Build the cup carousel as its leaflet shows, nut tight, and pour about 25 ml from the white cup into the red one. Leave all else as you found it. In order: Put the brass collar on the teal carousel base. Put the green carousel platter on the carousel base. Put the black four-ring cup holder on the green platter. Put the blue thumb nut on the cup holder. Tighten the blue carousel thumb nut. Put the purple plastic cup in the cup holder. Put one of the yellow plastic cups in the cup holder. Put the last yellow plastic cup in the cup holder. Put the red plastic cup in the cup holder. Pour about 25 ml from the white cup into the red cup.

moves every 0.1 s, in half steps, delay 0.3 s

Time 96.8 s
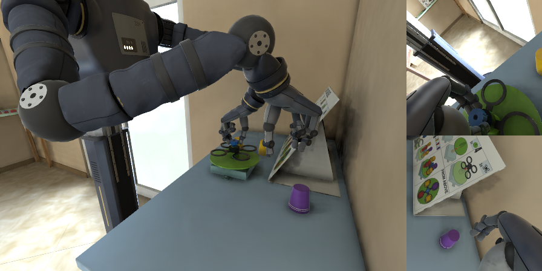C518 R542538344500600500593499537060t515510624i524584625m506584625r490540566l479539559e444512325 L526557410500600500571500430020t522471624i524436625m505436624r490457556l478458551e540480461

Lm501501500
L498500500500504500500i499506498m501503499
L494500497500510500500t491486496m501506499
L494498497500520500500t492485496i499505499m500507498
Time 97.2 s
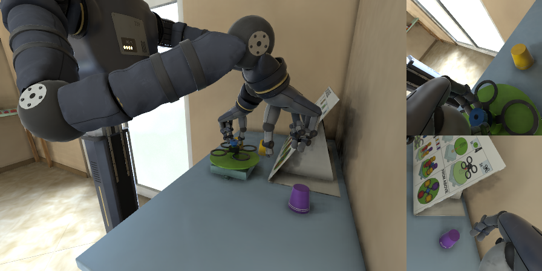C518 R542538345500600500593500537060t515510624i524584625m506584625r490540566l479539559e444512325 L526557410500600500560500420021t518472624i524436625m506435625r490457556l478458551e540479459

L494500497500536500500t491484495
L494500499500542500500t491485495e498488479
L494500499500526500500t491488496i500505499m501505498
Lt491489496i500504499
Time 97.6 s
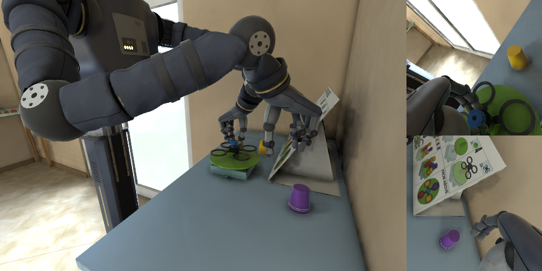C518 R542538345500600500593499537060t515510624i524584625m506584625r490540566l479539559e444512325 L527557410500600500548500412020t519471624i523436625m506434625r490457556l478458551e540479457

Lt491490497m501504498
Lt490491497i500503499
Lt494494498i500502499m501503499
Lt498498500i500501500m500501500
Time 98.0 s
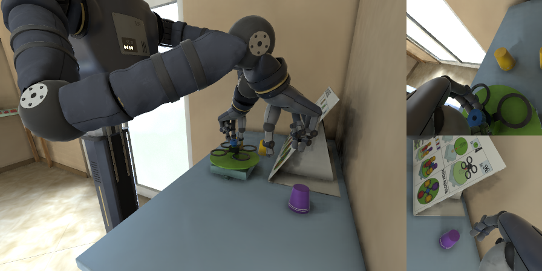C518 R542538345500600500593499537060t515510624i524584625m506584625r490540566l479539559e444512325 L527557410500600501538500408020t520471624i524436625m506435625r490457556l478458551e540478456

Lt500501500i500499500m500499500
Lt499502500i500497500m500497500
Lt498503500i500496500m500496500
Lt497505500i500493500m500494500r500500501l500500501
Lt495508500i500492500m500494500r500500503l500501504
Lt495507500r500501504l500501503
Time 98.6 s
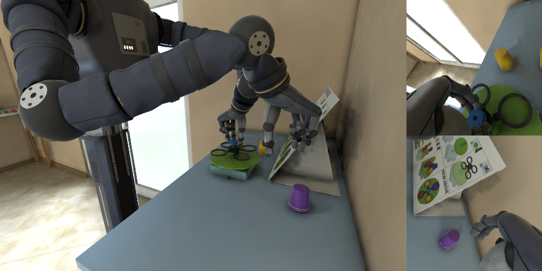C518 R542538345500600500593499537060t515510624i524584625m506584625r490540566l479539559e444512325 L526557410500600501537500407025t522473624i524434625m506433625r490457556l478458551e540478455

Lt496504500r500502507l501502505
Lt498501500l500501503
R506502503t500503500i500499500m500499500 L500500500500494500500i499500500r500500503l500500503
R522508512500506502500t500507500i500497500m500497500r500500499l500500499 L500500500500476500500r500500502l500500502
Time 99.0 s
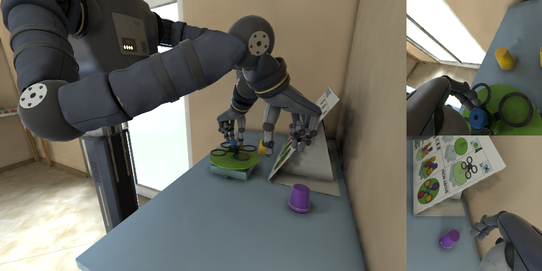C518 R542538345500600500593499537060t515510624i524584625m506584625r490540566l479539559e444512325 L526557410500600500537500407040t516481624i524426625m506426625r490458560l478460555e540478455

R543516524498514502500t500502500i500499500m500499500r500501500l500500501 L500498500498452500500r500500502
R566526538498520500500t500499500i500499500m500499500r500501500 L502498502498426500500
R572540543500520500500r500500501l500500501 L502498502500410502500r500501501l501500501e508508556
R553564532500514500500 L502498502500404502500
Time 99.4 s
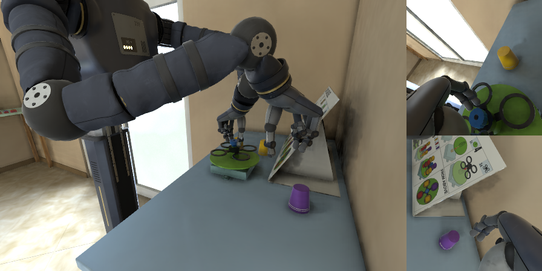C518 R546540347499600500595500532054t515514624i524583625m506582625r490540566l479539559e449512328 L526556410500600500554500416040t516481624i523426625m506426625r490459565l478460558e540479458

R531580518498508498500 L500498500500404500500
R511574506498504498500 L496496499500404500500l500501501e502506582
R500552500 L498496500500404500500
R498526500 L500496500498402500500e495500588
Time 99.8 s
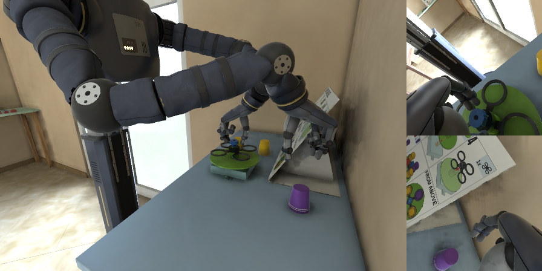C518 R558551354499600500598501522056t515512624i524583625m506582625r490540567l479539560e457513339 L526556410500600500593500463040t516481624i523426625m506426625r490460566l479460559e541482472

R500508502 L500498500498402500500
L500498502498404500500e487490585
L498496502498408500500
L498496500498416500500
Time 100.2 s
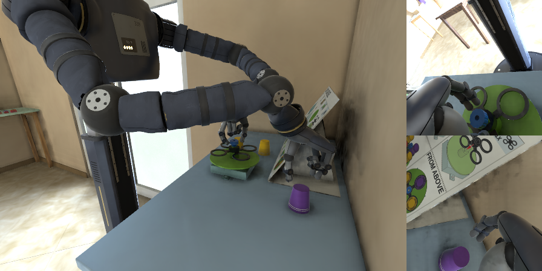C518 R559560354500600500598500521056t515511624i524583625m506582625r490540567l479539560e457515340 L526556410500600501594499535040t516481624i523426625m506426625r490460566l479461560e540482490

R498500498 L498498500498424500500e490482545
L498498500500428500500e489492539
L498498500500430500500e479522541
L496498499498432500500e464556540
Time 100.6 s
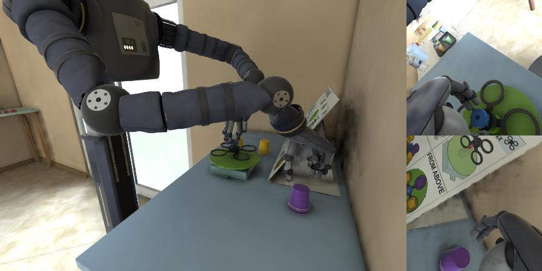C518 R559560354500600500598500521056t515511624i524583625m506582625r490540567l479539560e456515340 L526555410500600501551499586040t516481624i523426625m506426625r490460566l479461560e538478504

L498496500498436500500
L502496502500444500500
L502482498500464500500
L500464498500484500500
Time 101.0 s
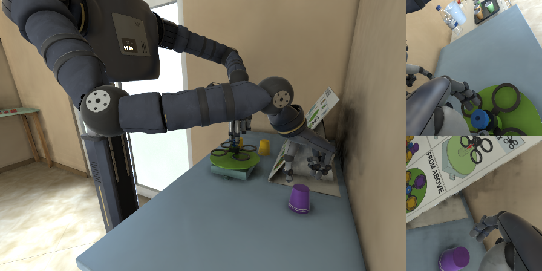C518 R559560354500600500598500521056t515511624i524583625m506582625r490540567l479539560e456515340 L525555410500600500502500600040t516481624i523426625m506426625r490460566l479461560e532486511

L500452500
L500448500
L500464500
L500486500
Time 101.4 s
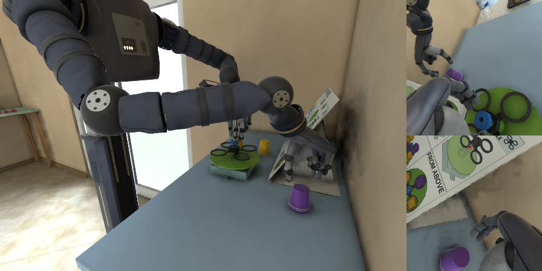C518 R559560354500600500598500521056t515511624i524583625m506582625r490540567l479539560e456515340 L526549410499600500479500598040t516481624i523426625m506426625r490460566l479461560e531486513

hold
hold
Le496510501
Le485532503
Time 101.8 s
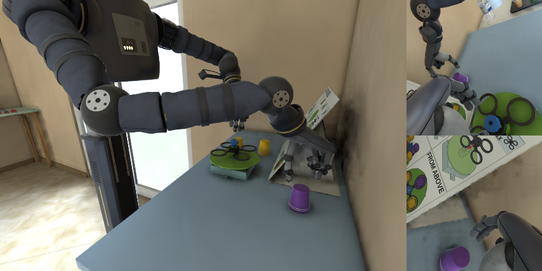C518 R559560354500600500598500521056t515511624i524583625m506582625r490540567l479539560e456515340 L526543410500600500480500598040t516481624i523426625m506426625r490460566l479461560e531484513

L498500500e477548504
Le471554503
Le469554501
L500500500500500498500e466556498
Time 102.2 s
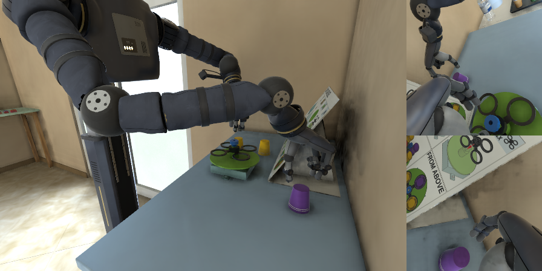C518 R559560354500600500598500521056t515511624i524583625m506582625r490540567l479539560e456515340 L526543410499600500480500598040t516481624i523426625m506426625r490460566l479461560e529490514

Le462558495
Le461560491
Le458562486
Le452562481
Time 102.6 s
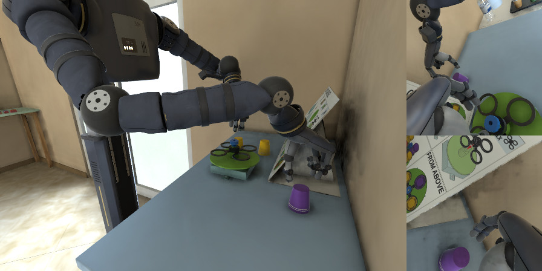C518 R559560354500600500598500521056t515511624i524583625m506582625r490540567l479539560e456515340 L526543410500600500480500598040t516481624i523426625m506426625r490460566l479461560e521502514

Le449562477
Le446562470
Le441562463
Le439560457
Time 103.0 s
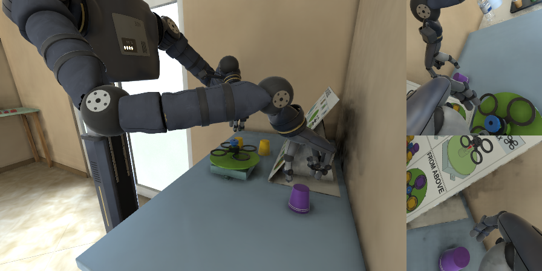C518 R559560354500600500598500521056t515511624i524583625m506582625r490540567l479539560e456515340 L526543410500600500480500598040t516481624i523426625m506426625r490460566l479461560e511516510

Le438556450
Le435550444
Le446538450
hold
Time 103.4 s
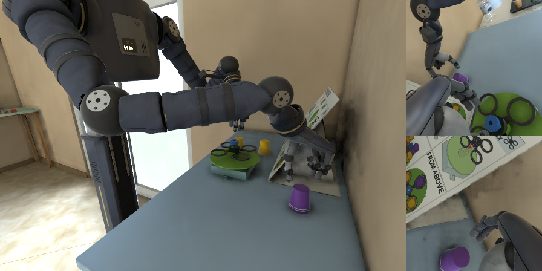C518 R559560354500600500598500521056t515511624i524583625m506582625r490540567l479539560e456515340 L526543410500600500480500598040t516481624i523426625m506426625r490460566l479461560e497529501

L500500500
hold
hold
R500502500
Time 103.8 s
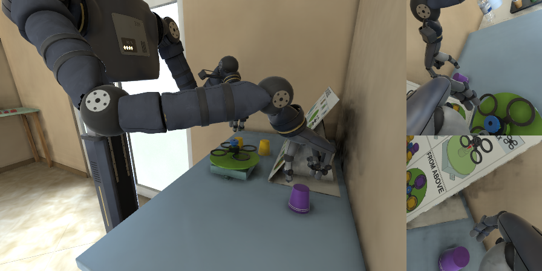C518 R558560354500600500598500521056t515511624i524583625m506582625r490540567l479539560e456515340 L526543410500600500480500598040t516481624i523426625m506426625r490460566l479461560e490534494

R500516500
R500532500
R500536502
R498534502
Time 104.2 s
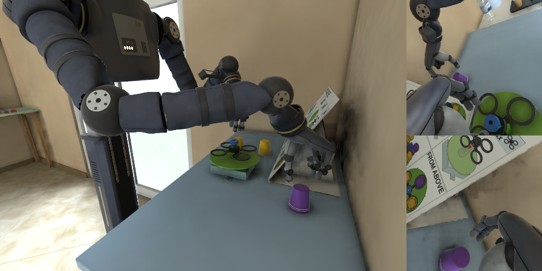C518 R559562354500600500598500521056t515511624i524583625m506582625r490540567l479539560e457515341 L526543410500600500480500598040t516481624i523426625m506426625r490460566l479461560e491534494

R498530500
R500526498
R500516500
hold
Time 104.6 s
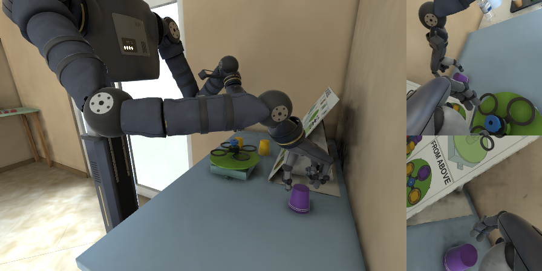C518 R558569354500600500598501521056t515511624i524583625m506582625r490540567l479539560e456517343 L526543410500600500480500598040t516481624i523426625m506426625r490460566l479461560e491534494

R500500500
Rt500504500i500496500m500496500
Rt500512500i500488500m500488500
Rt500512500i500488500m500488500
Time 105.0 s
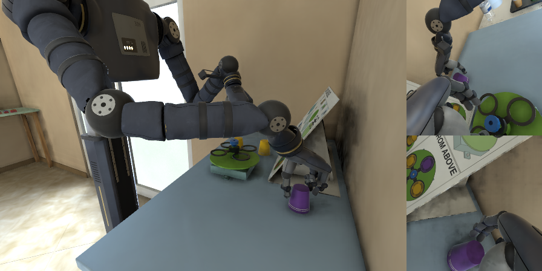C518 R558571354500600499598500521056t515511624i524583625m506582625r490540567l479539560e456517343 L526543410500600500480500598040t516481624i523426625m506426625r490460566l479461560e491534494

Rt500503500i500499500m500499500r500500499l500500499
Rt501507499i500497500m500497499r500500498l500500498
Rt501512497i499495499m500495498r500500497l501500497
R500496500t501514497i499492499m500492498r500500497 L500500500500500502500t499504500i500495500m500495500
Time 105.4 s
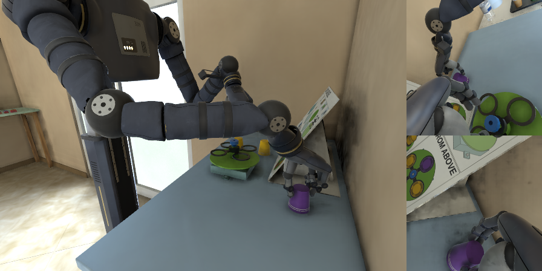C518 R559571354500600500598500521038t515521624i524574625m506574625r490540566l479539560e456517343 L526543410500600500480500598040t516481624i523426625m506426625r490460566l479461560e491534494

R500476500t501513497i499493498m500493498r500500497l501501497 L502496498499496508500t499512500i500488500m500488500
R500452500r500500497 L507492497496490513500
R500424500500502500500r500500497l500500498 L509490495495484519500
R498408502504504501500r500500497l500500498 L511488496494480525500
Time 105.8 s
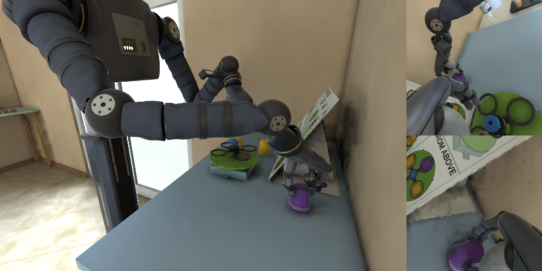C518 R559569354500600500598500521033t515524624i524572625m506572625r490540563l479540557e456517343 L526543410497600500478500598049t515485624i523421625m506421625r490460566l479461560e491534494

R493412505513508504500l500500498 L511486494491480527500e495506473
R486428508523514506500r500501497l500501498 L511486494491480529500
R484448509527518507500 L511486494493480529500
R482464511529518507500 L511486494493480527500
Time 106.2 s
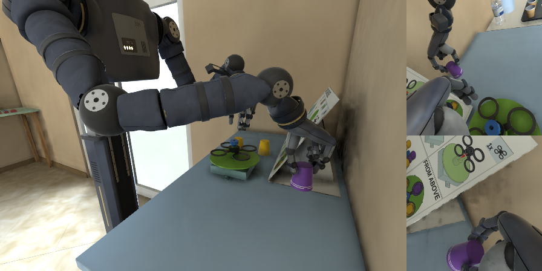C518 R558549355499600506599500516033t515524624i524571625m506572625r490540559l479540554e457514339 L528540408478597491464500593064t515493624i523414625m506414625r490460566l479461560e491535489

R481474513532520506500r500501498l500501498e486502485 L511488494491478527500
R482480511530520505500e481500478 L511488496491478529500
R482482511529520507500e482504487 L511488496493480529500
R481484513531518508500t500512497i500494499r499502499 L511488494493480527500e503500494
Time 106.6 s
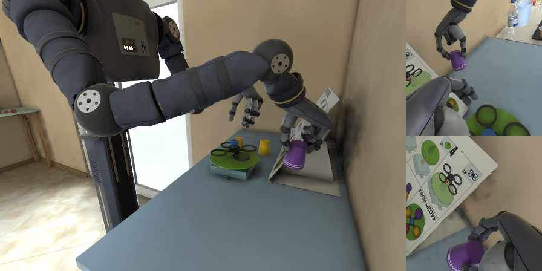C518 R553542358497596529600503502033t515524624i524571625m506572625r490541557l478541552e454514337 L530537407460589480449496586064t515493624i523414625m506414625r490460566l479461560e490536484

R482486511530518505500 L511488496491478527500e507496507
R481486513530520505500 L511488496491478529500e504500503
R481486513529520507500 L511488496491480529500e497502493
R482486511529518507500 L509488495491480527500e498500500
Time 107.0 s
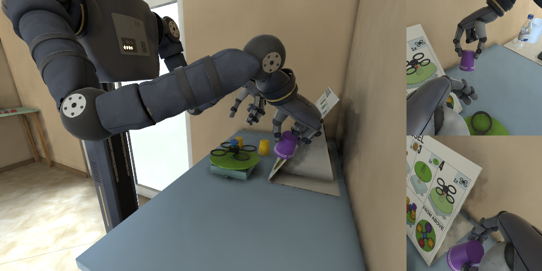C518 R550538361498588547599508490033t515524624i524571625m507572625r490543556l478542551e450516335 L531534405447579469439490579064t515493624i523414625m506414625r490460566l479461560e491536483

R482486511530518505500 L509488495493478527500e500498510
R479486515530520505500 L509490495493478529500e497500504
R479486515530520505500 L509488495491480529500e491504494
R479486513529520507500 L507488495491480527500e494504501
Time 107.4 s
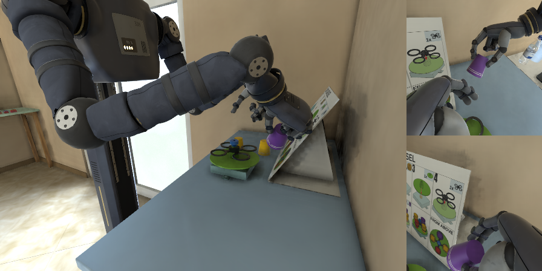C518 R546535365503575566596516478033t515524624i524571625m507572625r490543556l478542551e445521337 L533531404438564455430481569064t515493624i523414625m506414625r490460566l479461560e490536483

R481486513531518508500 L507490495493480527500e496500511
R481486515532518506500t502512497m499493498 L507490495493480529500e491502505
R481488515530520505500 L507490495491478529500e485506495
R479488515530520505500 L507490495491478527500e487506502
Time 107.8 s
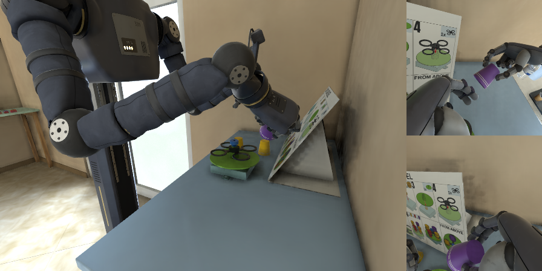C518 R541530369512556582590528468033t515524624i524571625m507572625r490543556l478542551e439526341 L535527402434544440425467558064t515493624i523414625m506414625r490460566l479461560e489536484

R479486515530518505500 L507488495491480527500e492502511
R479486515529518507500e467516513 L505488495491480529500e488502508
R479488517529520507500e463512504 L507490495493478529500e486502508
R479488517530520505500e463514512 L505488495493478529500e490502512
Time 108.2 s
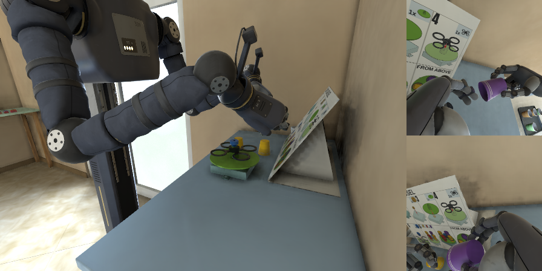C518 R537527372523537590583540462033t515524624i524571625m506571625r490543556l478542551e433531346 L537524400437526427425455549064t515493624i523414625m506414625r490460566l479461560e487537484

R479486515530518505500e467518527 L505488495491480527500e485504505
R479486517530518505500e470518533 L505490495491480527500e481506495
R481488517530520505500e465514524 L505492495494482523500e487502504
R481488517530518505500e463510514 L503494496495488515500e497498516
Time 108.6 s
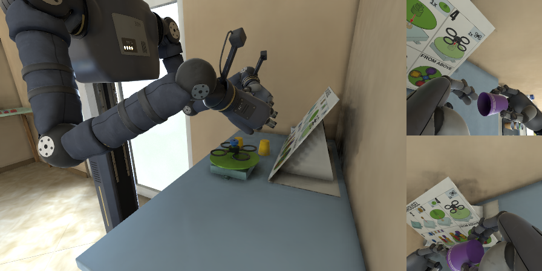C518 R533523376535518592575553461033t515524624i524571625m506571625r490543556l478542551e425534349 L539521399446508416429442540064t515493624i523414625m506414625r490460566l479461560e484538486

R483490515524514504500e471508515 L500496498497494508500
R488492510518510503500
R495496505510506502500
hold
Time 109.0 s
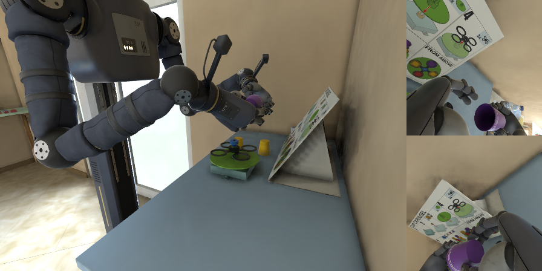C518 R530520379545503589569562463033t515524624i524571625m506571625r490543556l478542551e418537354 L539519398452500412433436537064t515493624i523414625m506414625r490460566l479461560e482538487

R500500500
hold
L498500498
L491498482
L484498465
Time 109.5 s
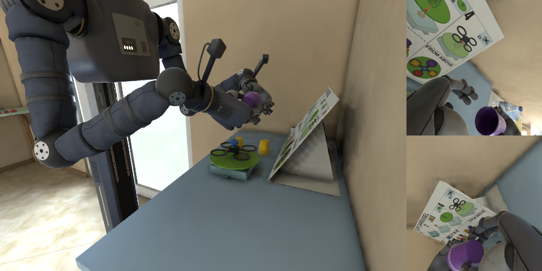C518 R530520379548500588567564464033t515524624i524571625m506571625r490543556l478542551e416538356 L540519398452500412433436537064t515493624i523414625m506414625r490460566l479461560e482538487

L479498456e507500493
L479500460e513496508
L487500479e509496508
hold
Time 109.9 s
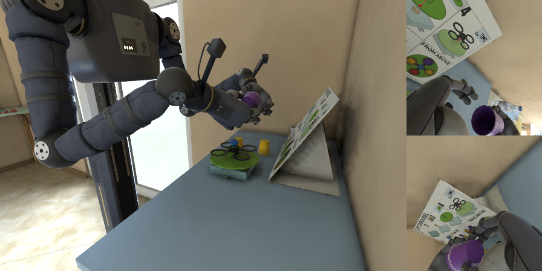C518 R529520379548500588567564464033t515524624i524571625m506571625r490543556l478542551e416538355 L537519391452500412433436537064t515493624i523414625m506414625r490460566l479461560e482538485

hold
Lt500495500i500505500m500504500
Lt500487500i500513500m500512500
hold
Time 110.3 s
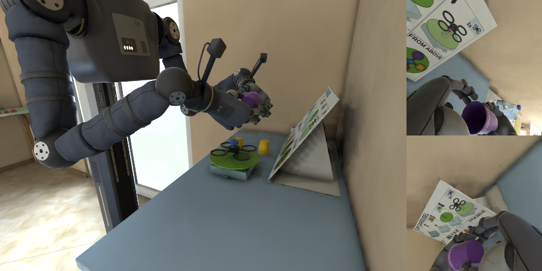C518 R530519379548500588567564464033t515524624i524571625m506571625r490543556l478542551e416538355 L535519389452500412433436537064t515493624i523414625m506414625r490460566l479461560e483538486

Lt500496500i500501500m500501500
L498500500t501494499i500501500m500501499r500499498l500499498
Lt501489498i500504499m500504498r500500497l501500497
Rt500509499i499495500m501495499 Lt501486498i500508499m500507499r500500497l501499497
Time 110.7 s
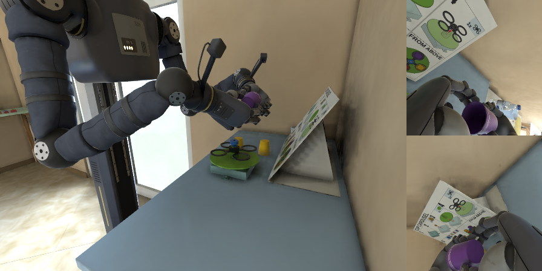C518 R530519379548500588567564464033t515524624i524571625m506571625r490543556l478542551e416538355 L535519389452500412433436537043t515483624i523425625m506424625r490460566l479461560e483538486

Rt500503500i499498500m500498500 Lm500507499r500500497l501499497
Rt500499500i500501500m500501500 Lt501488498i499507499m500507499r500500497
Rt500498500i500502500m499502500 Lt501487498m500507499r500500497l500500498
Rt500497500i500504500m500503500 Lr500500497l500500498
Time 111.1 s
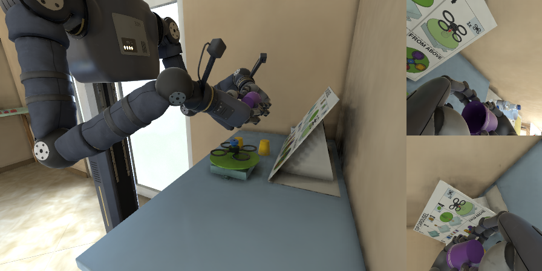C518 R530520379548500588567564463033t515524624i524571625m506572625r490543556l478542551e416538355 L535519388452500412433436537040t515480624i524425625m506424624r490460563l479461557e483538486

Rt500496500i500504500m500504500 Ll500500498
Rt500494500i500505500m500505500r500498504l500498504 Lr500499497l500499498
Rt500495500m500504500l500499503
Rt500496500r500498507l501498506
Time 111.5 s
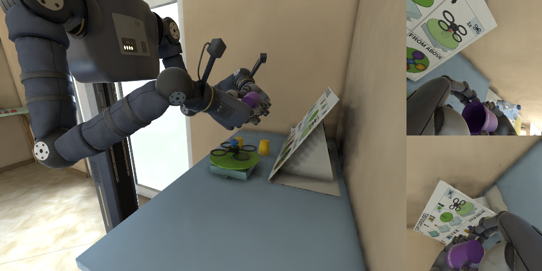C518 R530519379548500588567564464039t515521624i524575625m506574625r490543556l478542551e416538355 L535519389452500412433436537040t515480624i524425625m506424625r490460559l479460554e483538486

Ri500501500m501501500r500500504l501500503 Lt501488498r499499499l500499499
R498500498t500496500i500503500m501503500r500500504l500500503 L502500502m500506499
R490500486i500504500m500504500l500500502 L509500518503502496500t501489498r500499499l500499499
R483500471t500497500r500500502 L517502531507504493500i500506500r500498499
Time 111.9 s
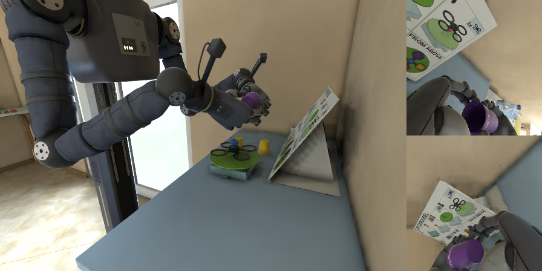C518 R530519379548500588567564464048t515515624i524578625m506579625r490541561l478540556e416538355 L535519388452500412433436537040t515480624i524425625m506424625r490459557l478459552e483538486

R474500453t500495500i500505500m500505500r500500502 L515504531515506486500
R466500439l501500501 L508506522520510479500
R461498432r500499501 L503506515523512476500
R463498435t500498500r500499501 L502508514523512474500t500491499i499505499m500505499
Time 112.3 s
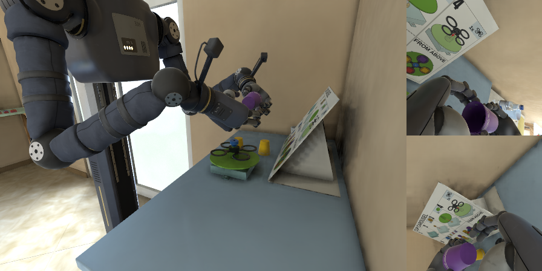C518 R527520375548500588567564463056t515512624i524582625m506582625r490541564l478540558e413537352 L537520393451505413431437535040t515480624i524425625m506424625r490457556l478458551e487536490

R471500446m500501500 L502508514523512474500t500492499i499504499
R480500462 L503508515523510474500
R489500482l500499501 L503506515523510474500t500492499m500504499
L502508514525512474500t500491499
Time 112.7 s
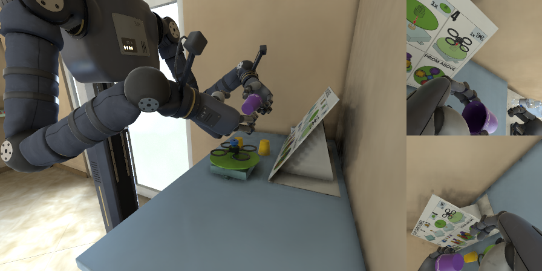C518 R519519360548500588567564463063t515508624i524586625m506586625r490540566l479540559e406534345 L538523397447529421423445532041t515480624i524425626m506424625r490457556l478458551e494532495

R500500500 L500508512523512476500
L500508512523512476500
L500508512523510474500
L502506513523510474500
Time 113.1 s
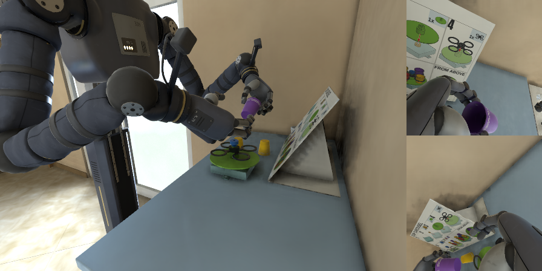C518 R517519357548500588567564464064t515507624i524586625m506586625r490540566l479539560e404534344 L538525401449553433415456529041t515481624i524426625m506424625r490457556l478458551e501528498

L500508514525512476500
L500508514525512476500
L500510512523512474500
L500510512523512474500t501492499
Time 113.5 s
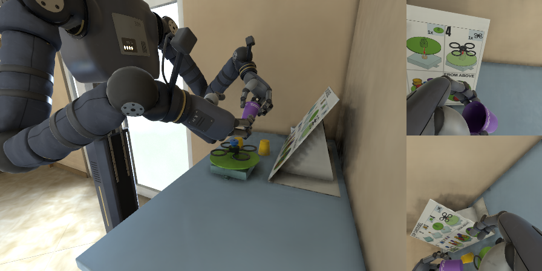C518 R517519357548500588567564464064t515507624i524586625m506586625r490540566l479539560e405534344 L539528405457575450410469530041t515481624i524425625m506424625r490457556l478458551e506524500

L498510512523510476500
L498508512523510476500
L498510512523512474500
L498512512523512474500
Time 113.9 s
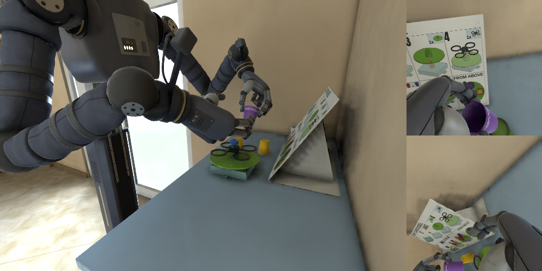C518 R517519357548500588567564464064t515507624i524586625m506586625r490540566l479539560e405534344 L539531408468589466408480533041t515481624i524425625m506424625r490457556l478458551e510521500

L498514512523512476500
L498520512523510476500
L498542510522510478500
L499560508518508481500
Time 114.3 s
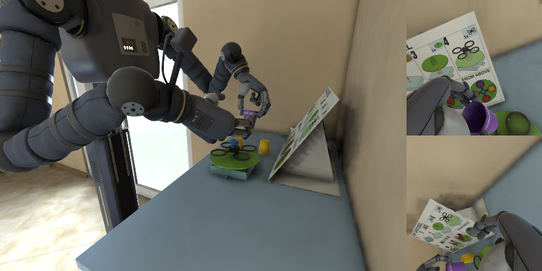C518 R517519357548500588567564464064t515507624i524586625m506586625r490540566l479539560e405534344 L539534411486598487408493539041t515481625i524425625m506424625r490457556l478458551e513519500

L499564506510504490500
L499554504503502496500
L500532502
L498510500
